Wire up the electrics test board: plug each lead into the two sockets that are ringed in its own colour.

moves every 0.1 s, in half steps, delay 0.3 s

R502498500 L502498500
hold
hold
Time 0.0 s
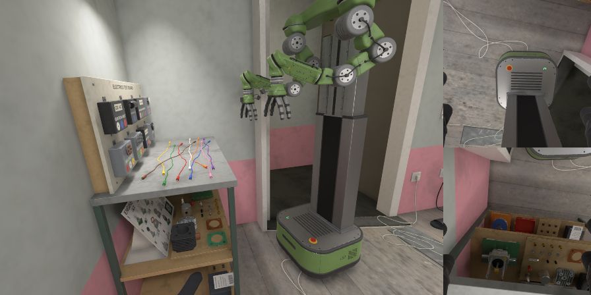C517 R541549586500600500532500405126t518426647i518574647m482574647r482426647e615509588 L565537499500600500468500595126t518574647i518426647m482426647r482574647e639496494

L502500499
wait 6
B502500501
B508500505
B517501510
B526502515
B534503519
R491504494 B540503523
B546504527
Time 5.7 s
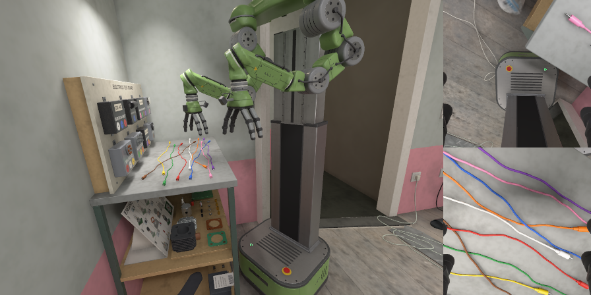C517 R462549501500600500562500422126t518426647i518574647m482574647r482426647e530511528 L514540428500600500438500578126t518574647i518426647m482426647r482574647e585500449

R478502536500534500500t500509500i500491500m500491500r500509500e496480499 L531500425500472500500e496524491
R471502548500546500500t500512500i500488500m500488500r500511500e492482498 L541500411500466500500e497528489
R468504554500550500500t500510500i500489500m500489500r500511500e486490498 L545500414500466500500
R463502555501554502500t500507500i500490500m500490500r500511500 L552498418500466500500
R462504558501556502500t500505500i500489500m500489500r500511500 L557500422498466500500
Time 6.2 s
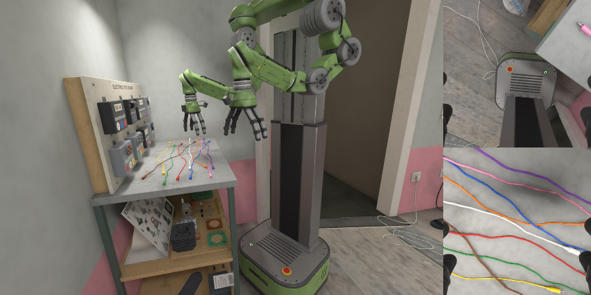C517 R459550506501600500548500412118t518433647i518567647m482567647r482433647e529508528 L519540418500600500428500569126t518574647i518426647m482426647r482574647e585504447

R462504558501556502500t500505500i500489500m500489500r500511500 L562500427498466500500
R460504558500556500500t500506500i500489500m500489500r500511500 L565498430499466498500
R458502558500554500500t500507500i500489495m500489495r500511495 L571498433499466498500
R458502558501554502500t500508499i500489490m500489490r500511490 L576500439498466500500e509490496
R458504558501556502500t500509499i500488485m500488485r500512485 L578500444498466500500
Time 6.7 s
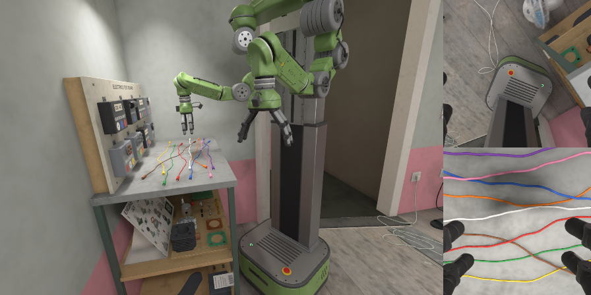C517 R447552523501600500493500400086t518446647i518548647m482548647r482452647e522506528 L535540394500600501408499539126t518574647i518426647m482426647r482574647e586503445

R458504559502556500500t500509494i500489488m500489488r500511488 L583500449499464498500
R458504559502556500500t500509491i500489493m500489493r500510493e453500513 L586500456499466498500
R456502559501556502500t500509488i500490498m500490498r500510498 L588500461498466500500
R454502558501554502500t500511490i500495500m500495500r500505500 L591500466500466500500
R454502558502554500500t500510493i500495500m500495500r500505500 L594498470500466498500
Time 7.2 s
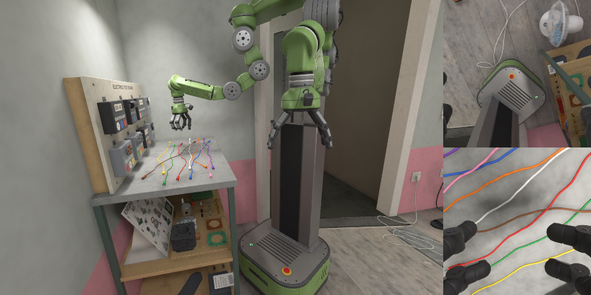C517 R435553539501600500443500418052t518460641i518529631m482529631r482471631e510504531 L556540379500600501400499508126t518574647i518426647m482426647r482574647e589502444

R454504560500556500500t500508497r500503500 L595500477499466498500
R454504560501556502500t500507499 L595500483499466498500
R454504558501552502500t500503499i500497499m500497499r500503499 L598500490500466498500
R457502557501548502500t500508496i500488494m500488494r500512494 L599500494500466498500
R464502551501536502500t500503500i500500501m500500501r500501500 L599500501499466498500
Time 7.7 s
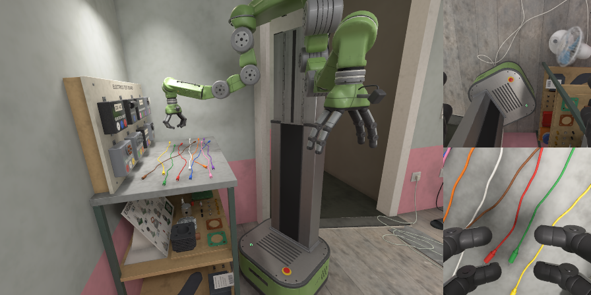C517 R423554554501600499412501453031t518474631i518521631m482521631r482478631e495500537 L579540372499600500402499479126t518574647i518426647m482426647r482574647e591502443

R473502543501524502500t500504499i500495498m500495498r500505498 L591500507499468498500
R486500523t500499502i500506503m500506503r500494503 L556500506500480498500
R496498507 L520500501
R502498499500500500500
hold
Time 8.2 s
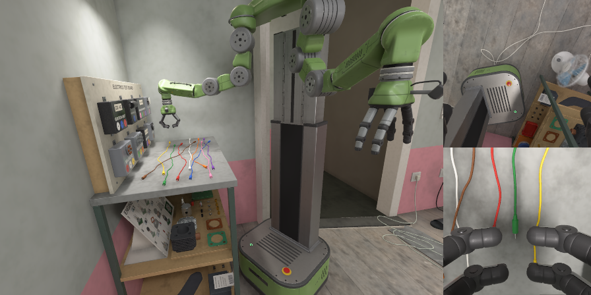C517 R412555567500600500401500486019t518481629i518516629m482516629r482484628e485496543 L604540372499600500414499449126t518574647i518426647m482426647r482574647e593502443

L502500500
hold
hold
L504500501
R504498501 L506500501
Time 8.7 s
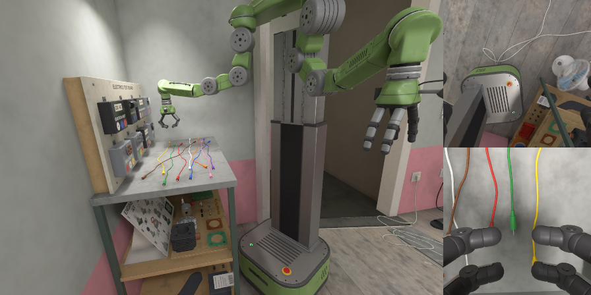C517 R412555567500600500401500486024t518480630i518520631m482520631r482480630e485496543 L604540371500600500414500449126t518574647i518426647m482426647r482574647e593502443

hold
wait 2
R502502500 L502504499
R502514500e500522498 L502514499e500514500
R504530501e502538499 L502530500e500530500
R504544499e502544499 L501546502e500544502
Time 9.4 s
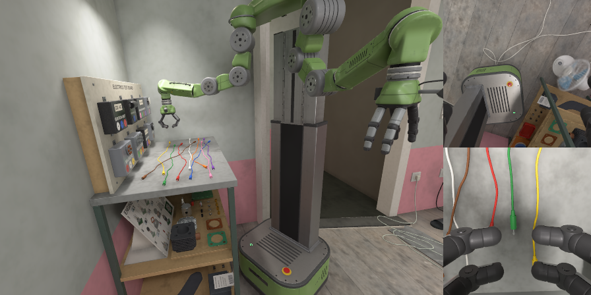C517 R412555567500600500401500486024t518480630i518520631m482520631r482480630e485496543 L604540372500600500414500449126t518574647i518426647m482426647r482574647e593502443

R502550500e500546498 L502554500e500550502
R502548500e500548500 L504550499e500548500
R502544500e500546500 L502544499e500546500
R502540500e500544498 L502542500e500544500
R502540500e500544498 L504542501e500544500
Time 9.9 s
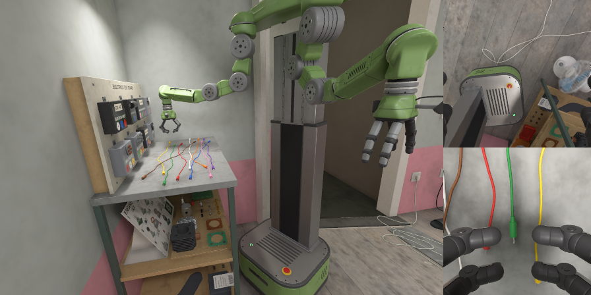C517 R413566567500600500401500486024t518480630i518520631m482520631r482480630e486508543 L604552372500600501414500449126t518574647i518426647m482426647r482574647e593513443

R502534500e500540500 L504536501e500538500
R502520500e500530500 L502522500e500526500
Re500514500
hold
hold
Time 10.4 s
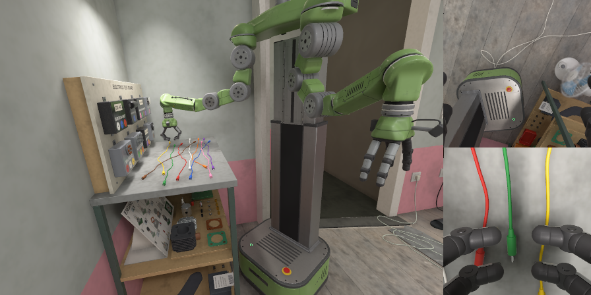C517 R413577567500600500401500486024t518480630i518520631m482520631r482480630e485519543 L604562372500600500414500449126t518574647i518426647m482426647r482574647e593524443

hold
hold
R507520498497500497500
R512538495495498495500
R509540496495498495500
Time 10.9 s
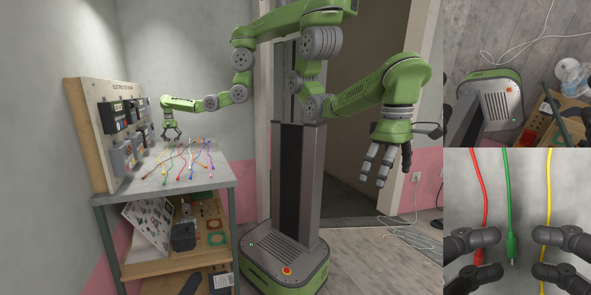C517 R412577567500600500401500486024t518480630i518520631m482520631r482480630e485519543 L604562372500600500414500449126t518574647i518426647m482426647r482574647e593524443

R504532499
R504520501
R504508499
hold
hold
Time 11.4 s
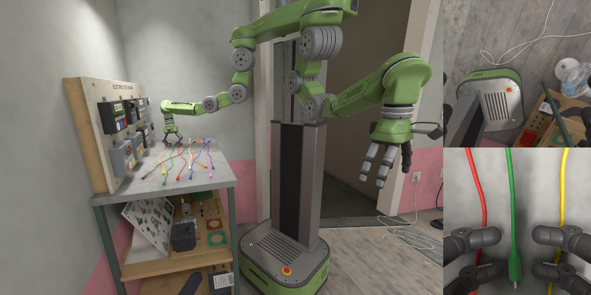C517 R414586567504600497401503485024t518480630i518520631m482520631r482480630e485521544 L604562372500600500414500449126t518574647i518426647m482426647r482574647e593524443

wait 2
R502500500
R502502500
R502504500
R502504500
R502504500
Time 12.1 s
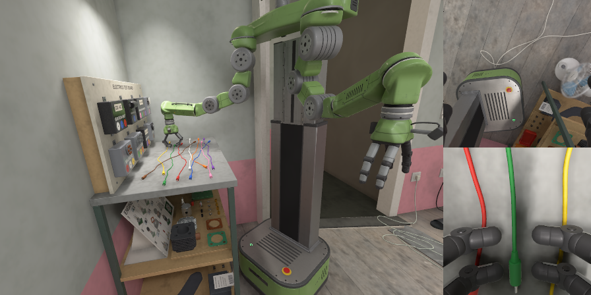C517 R414587566504600497401503485024t518480630i518520631m482520631r482480630e485521544 L604563372500600500414500449126t518574647i518426647m482426647r482574647e593524443

R502504500
R502504500
R502504499
R504506499
R504508499
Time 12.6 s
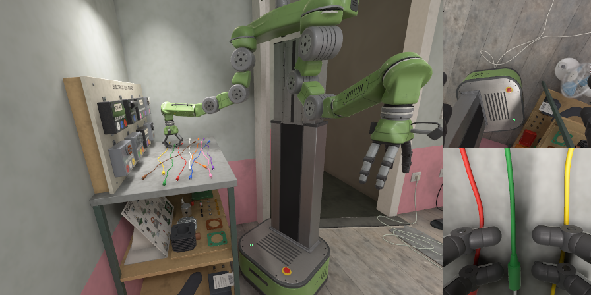C517 R414588566504600497401503485024t518480630i518520631m482520630r482480630e485522544 L604563372500600500414500449126t518574647i518426647m482426647r482574647e593524443

R502498500500500500500
hold
R502500500m500501501
hold
hold
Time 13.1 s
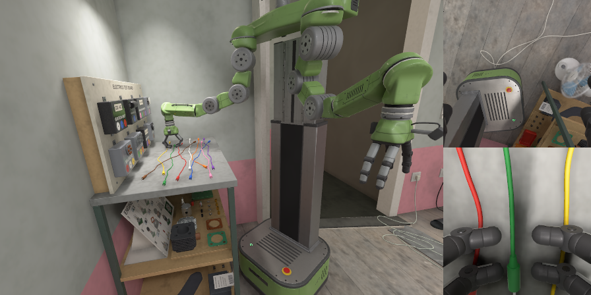C517 R414588566503600497401503485025t518480630i518520631m482520630r482479630e485522544 L605563371500600500414500449126t518574647i518426647m482426647r482574647e593524443

hold
hold
hold
R504500501t500502500i500498500m500500501r500502500
R503500503t500505500i500495500m500496501r500505500
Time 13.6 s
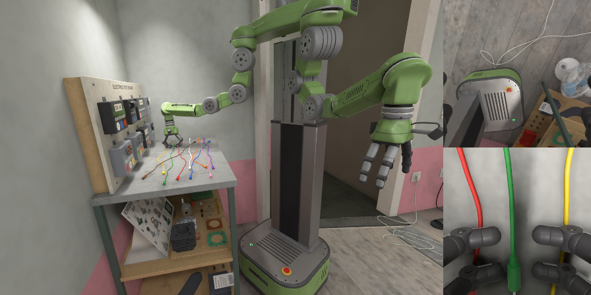C517 R414588566503600497401503485025t518480630i518520631m482520630r482479630e485522544 L604563371500600500414500449126t518574647i518426647m482426647r482574647e593524443

Ri500495500
Rt500504500i500495500m500495500r500505500
Ri500495500m500495500r500505500
Rt500503500i500495500m500495500r500505500
Rt500503500i500495500m500496501r500505500
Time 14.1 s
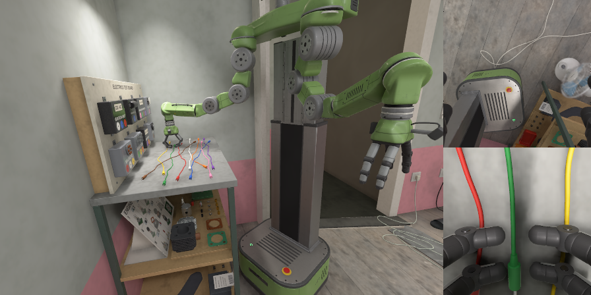C517 R414588567503600497401503485016t518484630i518516631m482517630r482483631e485522544 L604563371500600500414500449126t518574647i518426647m482426647r482574647e593524443

Rt500503500i500495500m500496501r500505500
Rt500504500i500495500m500501500r500499500
Rt500504500i500495500r500499499
Rt500504500i500495500
Rt500504500i500494500
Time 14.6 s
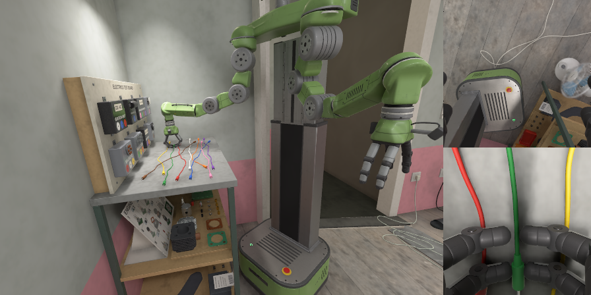C517 R414588567503600497401503485003t518489631i518508631m482513631r482488631e485522544 L605563371500600500414500449126t518574647i518426647m482426647r482574647e593524443

Rt500505499i500494499
Rt500504497i500493496m500495498r500505498
Rt500512491i500482487m500483491r500517491
Rt500518485i500473477m500475483r500525482
Rt500520483i500471473m500474480r500527479
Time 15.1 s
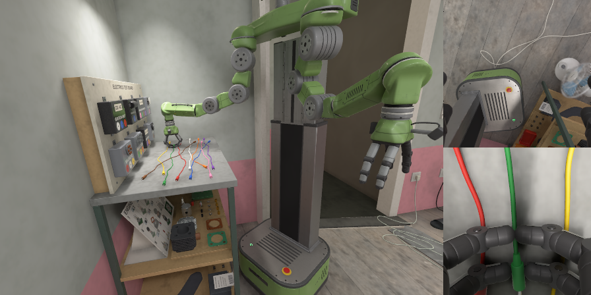C517 R414588567503600497401503485000t518491632i518506633m482514630r482487630e485522544 L605563371500600500414500449126t518574647i518426647m482426647r482574647e593524443

Rr500526480
Rt500520484i500471474m500475481
hold
hold
hold
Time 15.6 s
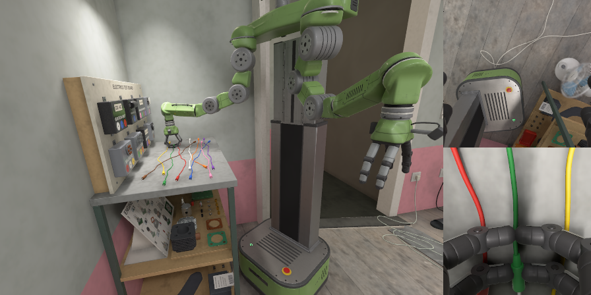C517 R414588567503600497401503485000t519492631i518506632m482510629r482490629e485522544 L604563371500600500414500449126t518574647i518426647m482426647r482574647e593524443

R502496500
R502488500
R500476500
R502466500
R502456500
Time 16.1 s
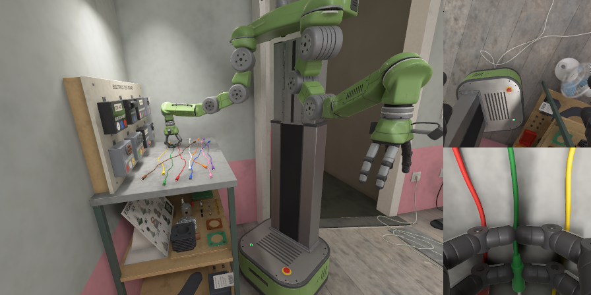C517 R414587567503600497401503485000t519492631i518506632m482510629r482490629e485521544 L604563372500600500414500449126t518574647i518426647m482426647r482574647e593524443

R502454500
R502470500
R504490501499500498500
hold
hold
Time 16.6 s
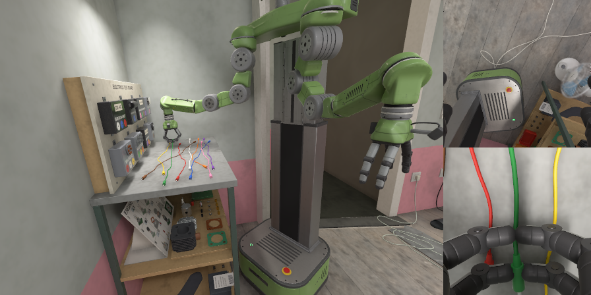C517 R414578567503600497401503485000t519492631i518506632m482510629r482490629e485518544 L605563371500600500414500449126t518574647i518426647m482426647r482574647e593524443

hold
hold
R506474485501488502500
R510446469501476504500
R513426458503468505500
R515414450503464505500
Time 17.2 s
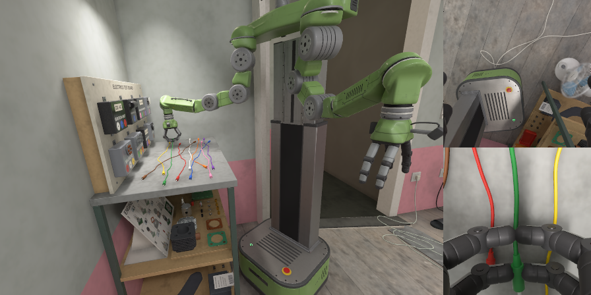C517 R414576566504600497402503482000t519492631i518506632m482510629r482490629e485517543 L604562372500600500414500449126t518574647i518426647m482426647r482574647e593524443

R515406442503458505500
R517410434503454505500
R515436417503452505500
R516468399503452505500
R516488389503454505500e526514461
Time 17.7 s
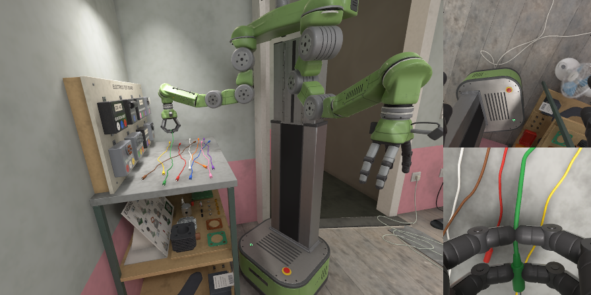C517 R417554551498600501414499449000t519492631i518506632m482510629r482490629e491511536 L604563371500600500414500449126t518574647i518426647m482426647r482574647e593524443

R515496386503454505500
R515500386501454504500
R513498386500454506500
R512500388502454507500
R512506389502454507500
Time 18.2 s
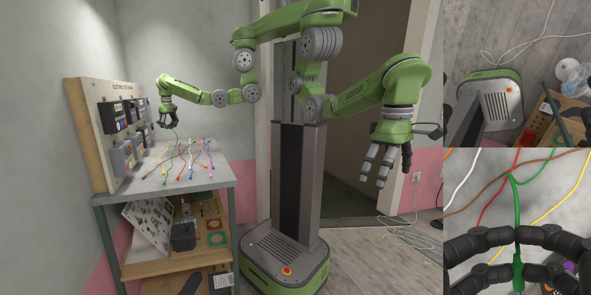C517 R420550525492600503441498419000t519492631i518506632m482510629r482490629e498513526 L605563371500600500414500449126t518574647i518426647m482426647r482574647e593524443

R501526399500452506500
R488550417502452507500
R477572438502456507500
R470584455500460506500
R469578469501470504500
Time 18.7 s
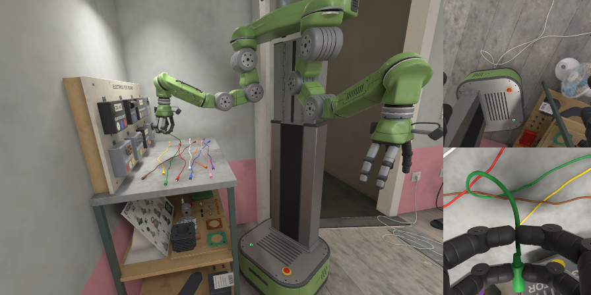C517 R422554495486599501482498402000t519492631i518506632m482510629r482490629e499519517 L605563371500600501414500449126t518574647i518426647m482426647r482574647e593524443

R469564476501480504500
R470546482499490504500
R472530487
R483514496
hold
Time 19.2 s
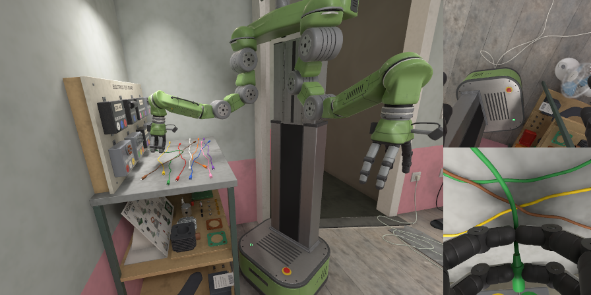C517 R414573484483598498511500401000t519492631i518506632m482510629r482490629e494527513 L604563371500600500414500449126t518574647i518426647m482426647r482574647e593524443

hold
hold
hold
hold
hold
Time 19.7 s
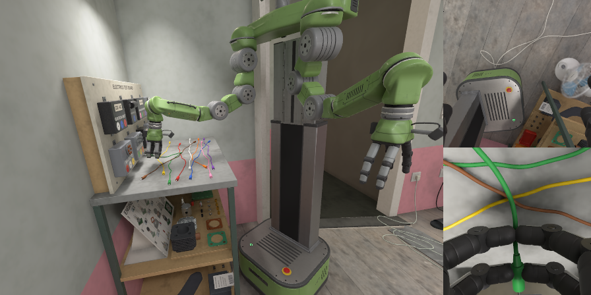C517 R410576483482598498511500401000t519492631i518506632m482510629r482490629e492527513 L605563371500600501414500449126t518574647i518426647m482426647r482574647e593524443

R500500502
hold
hold
hold
R492494500500498500500
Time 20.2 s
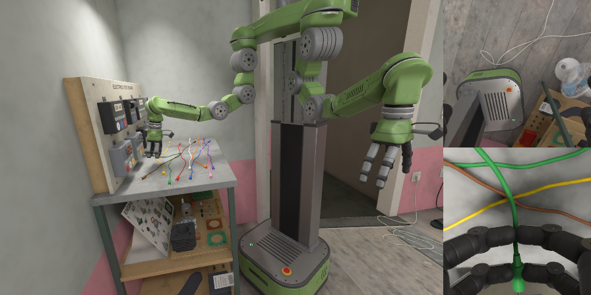C517 R410576483482598498511500401000t519492631i518506632m482510629r482490629e492527513 L605563371500600501414500449126t518574647i518426647m482426647r482574647e593524443

R482492499
R482492499
R486494498500500502500
R492496500
R494496500
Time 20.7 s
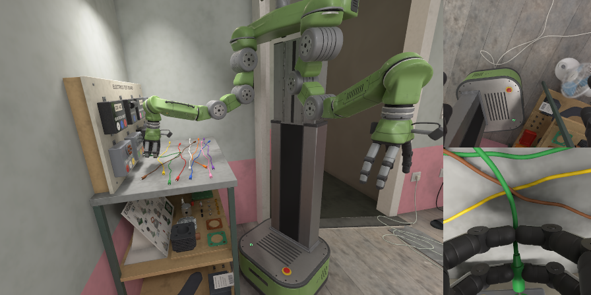C517 R407575482482598498512500401000t519492631i518506632m482510629r482490629e489525512 L604563371500600501414500449126t518574647i518426647m482426647r482574647e593524443

R494496500
R494498500
hold
hold
hold
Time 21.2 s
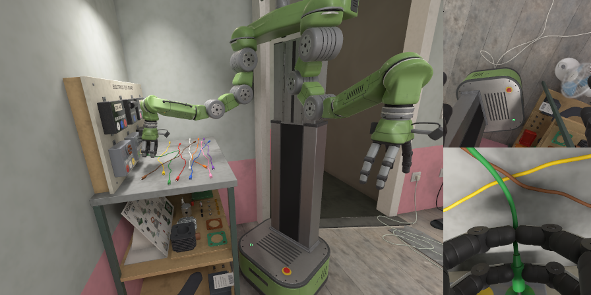C517 R405575482481598497512500401000t519492631i518506632m482510629r482490629e487524512 L605563371500600500414500449126t518574647i518426647m482426647r482574647e593524443

hold
R498496500
R494496500500500502500
R492492500
R488488499499500504500
R484484498500500506500
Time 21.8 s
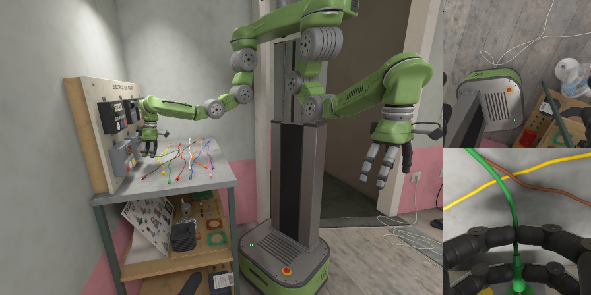C517 R404575482481598498512500401000t519492631i518506632m482510629r482490629e487524511 L605563371500600501414500449126t518574647i518426647m482426647r482574647e593524443

R482482497499500506500
R482482497499500506500
R478482498
R478484498499500506500m500474480r500526480
R480486497
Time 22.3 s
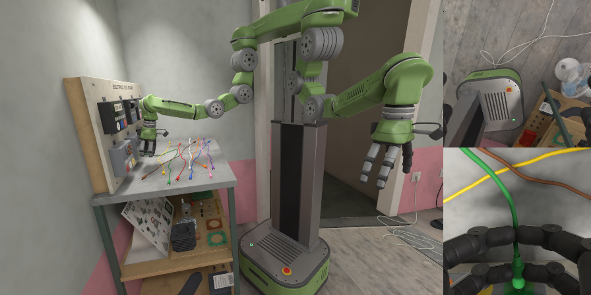C517 R403573482479598498512500401000t519492631i518506632m482511629r482490629e487524511 L605563371500600501414500449126t518574647i518426647m482426647r482574647e593524443

R482486497i500470474
hold
hold
hold
hold
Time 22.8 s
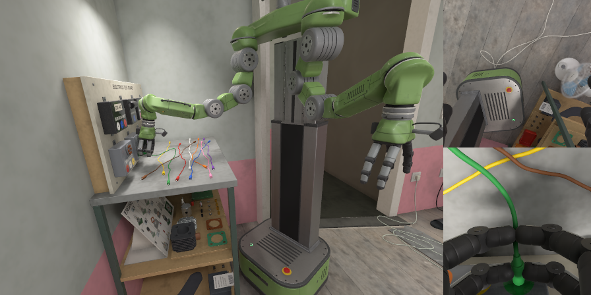C517 R401573481477597498513501401000t519492631i518506632m482511630r482490630e485524511 L605563371500600501414500449126t518574647i518426647m482426647r482574647e593524443

R494492500
R502496500t500516487i500475479m500478483r500522483
R504498501t500503494i500492491m500491493r500508493
Rt500491499i500510498m500506499r500494499
Rt500488501i500515500m500510501r500490501
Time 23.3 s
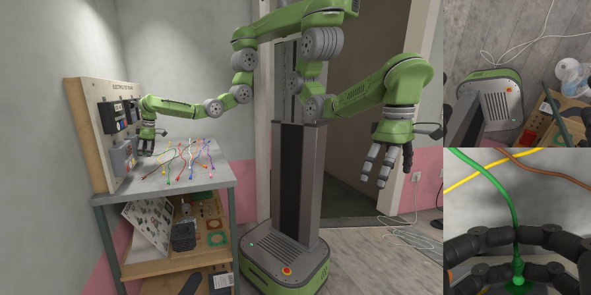C517 R401573481476597497512500401000t519492631i518506632m482511630r482490630e487524511 L605563371500600501414500449126t518574647i518426647m482426647r482574647e593524443

R501496502t500487502i500518502m500511502r500489502
R515488506t500494500i500509501m500506501r500493501
R530478514500502500500r500498500
R547474535499508498500t500501500i500499500
R559480559499516498500m500499500
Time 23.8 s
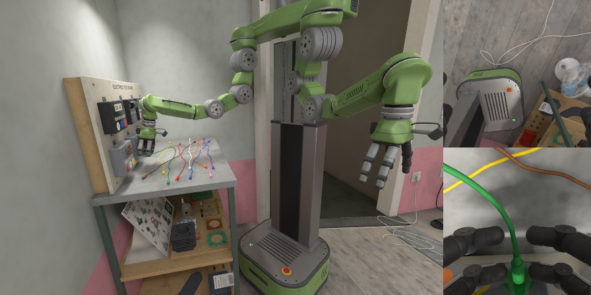C517 R402572482476597497512500401027t519478631i518521631m482521631r482479631e488525512 L604563371500600501414500449126t518574647i518426647m482426647r482574647e593524443

R562488580497530495500
R556494595496542493500
R528498608496548491500
R499500617496548491500
R481500621496548491500
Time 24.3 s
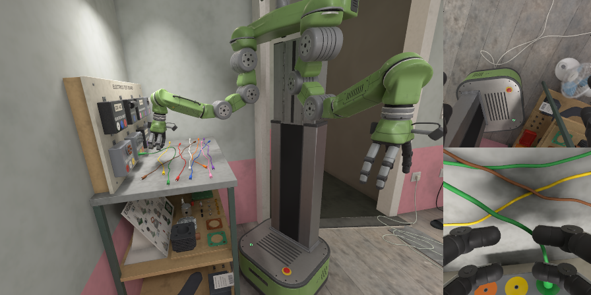C517 R415567496477597499495498400025t519479631i518520631m482521631r482479630e501527520 L605563371500600501414500449126t518574647i518426647m482426647r482574647e593524443

R477498622496548493500
R478498620496548493500
R479496621496548493500
R479496621496548493500
R478498620498546493500
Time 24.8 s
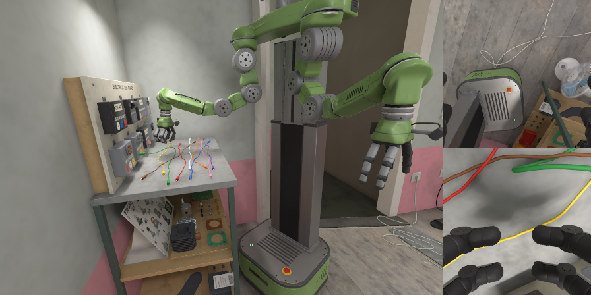C517 R413567531486599503448495415025t519479631i518520631m482520631r482479630e496523529 L604563371500600501414500449126t518574647i518426647m482426647r482574647e593524443

R476498620497546495500
R476498618497546495500
R477504616498546493500
R476514611498544493500
R478528594497538495500
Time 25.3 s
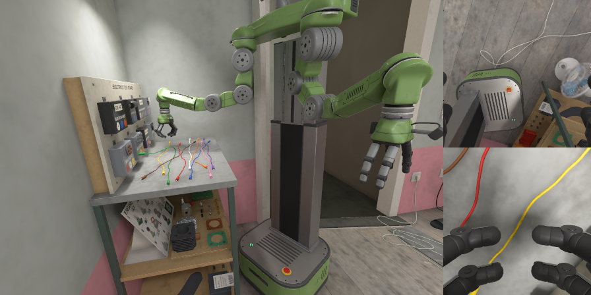C517 R407567563495600502416497446025t519479631i518520631m482520631r482479630e483515542 L604563371500600501414500449126t518574647i518426647m482426647r482574647e593524443

R481538574499532498500
R488538557500520500500
R492530541502512500500
R495516521
hold
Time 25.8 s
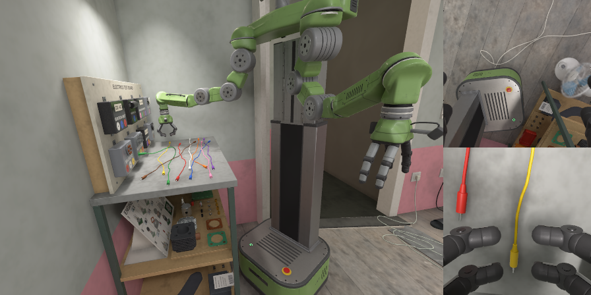C517 R401574586501600499403501475025t519479631i518520631m482520631r482479630e471508556 L604562372500600500414500449126t518574647i518426647m482426647r482574647e593524443

hold
R502498499
hold
hold
R502498499
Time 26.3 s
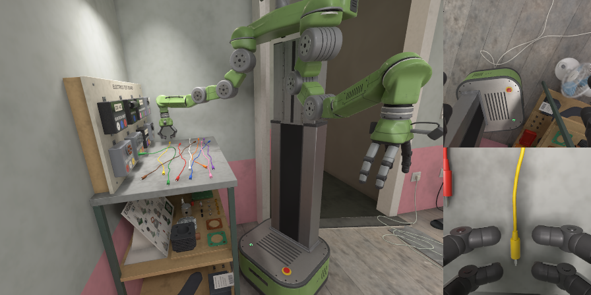C517 R400577590501600500402501478025t519479631i518520631m482520631r482479630e469507557 L604563372500600500414500449126t518574647i518426647m482426647r482574647e593524443

R503498497
hold
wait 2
R504516499500502502500
R507536498
R507542498
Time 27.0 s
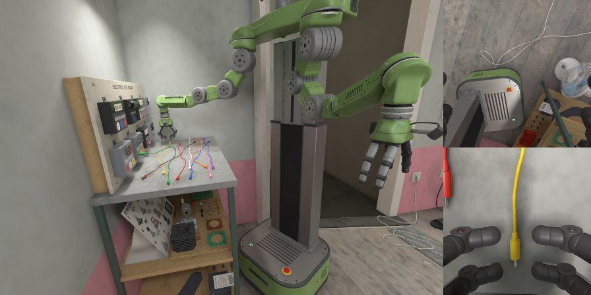C517 R400577590501600500403501478025t519479631i518520631m482520631r482479630e470507557 L604562372500600500414500449126t518574647i518426647m482426647r482574647e593524443

R504536501
R504528501
R504518499
R502508499
hold
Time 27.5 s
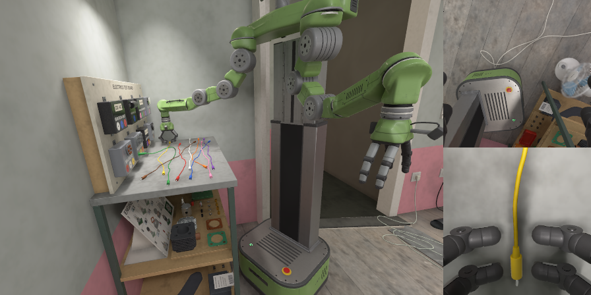C517 R401587590500600500402500479025t519479631i518520631m482520631r482479630e470511557 L604562372500600500414500449126t518574647i518426647m482426647r482574647e593524443

hold
hold
R502500500t500504500i500495500m500495500r500505500
R501500502
Rt500504500i500495500m500495500r500505500
Rt500503500i500495500m500495500r500505500
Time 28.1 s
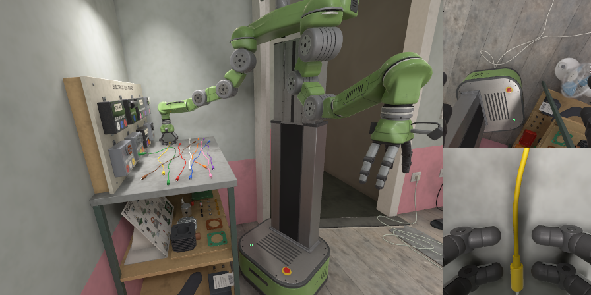C517 R401589589500600500402500479023t519480630i518519630m482519630r482480630e469511557 L604563372500600500414500449126t518574647i518426647m482426647r482574647e593524443

Rt500503500i500495500m500495500r500505500
Rt500503500i500495500m500495500r500505500
Rt500503500i500495500m500495500r500502500
Rt500504500i500495500m500501500r500499500
Rt500504500i500495500m500501500
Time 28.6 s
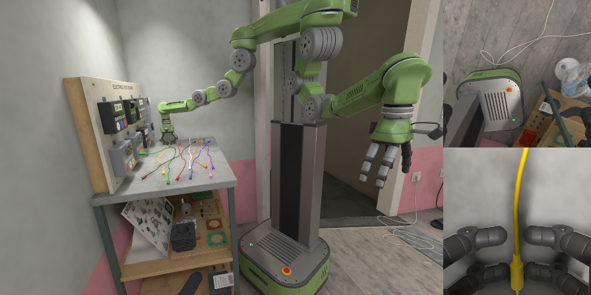C517 R401589590500600500402500479010t519486630i518512630m482512630r482487630e469511557 L604563372500600500414500449126t518574647i518426647m482426647r482574647e593524443

Rt500504500i500495500
Rt500504500i500495500
Rt500504500i500495500
Rt500500499i500499500
Rt500507495i500488492m500488494r500512494
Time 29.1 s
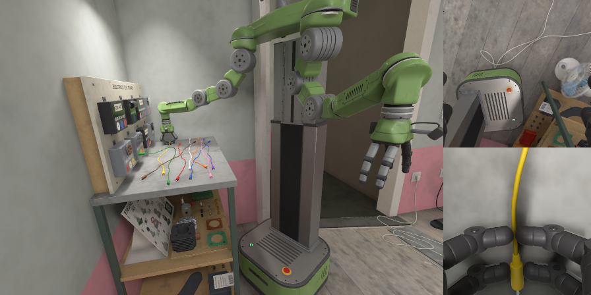C517 R401588590500600500402500479000t519490631i518506631m482513631r482486631e469511557 L604563372500600500414500449126t518574647i518426647m482426647r482574647e593524443

Rt500514489i500478483m500478485r500522486
Rt500519485i500472476m500473479r500527480
hold
Rm500475481
hold
